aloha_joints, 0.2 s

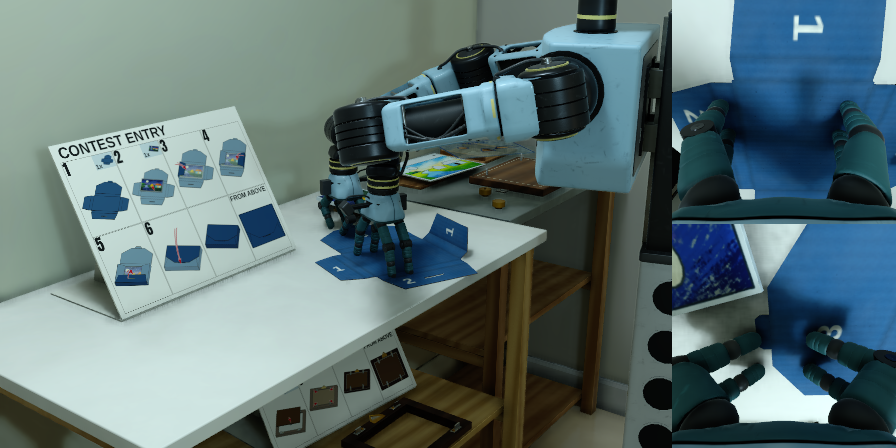R joints 81 24 -107 62 -86 68 77, 563 -167 777, -1 1 -100, -78 63 2, 39, tips 19 -28 112, 19 27 112, -19 27 112, -19 -28 112. L joints 79 13 -103 90 -102 75 41, 417 -11 793, 0 0 -100, 78 -63 0, 112, tips 19 66 131, 19 -66 131, -19 -66 131, -19 66 131. Torso joints 672. Base. Camera -155 1505 1394, 38 -87 -31, -92 -40 -1
[1.374, 0.228, -1.802, 1.571, -1.773, 1.301, 0.714, 1.00, 0.019, 0.066, 0.131, 0.019, -0.066, 0.131, -0.019, -0.066, 0.131, -0.019, 0.066, 0.131, 1.417, 0.418, -1.875, 1.079, -1.504, 1.185, 1.342, 0.35, 0.019, -0.028, 0.112, 0.019, 0.027, 0.112, -0.019, 0.027, 0.112, -0.019, -0.028, 0.112, 0.672, 0.000, 0.000, 0.000]

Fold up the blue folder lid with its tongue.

[1.360, 0.225, -1.812, 1.560, -1.785, 1.284, 0.712, 0.90, 0.019, 0.063, 0.132, 0.019, -0.059, 0.133, -0.019, -0.059, 0.134, -0.019, 0.061, 0.133, 1.428, 0.419, -1.905, 1.111, -1.503, 1.162, 1.374, 0.35, 0.019, -0.028, 0.112, 0.019, 0.028, 0.112, -0.019, 0.028, 0.112, -0.019, -0.028, 0.112, 0.673, 0.000, 0.000, 0.000]
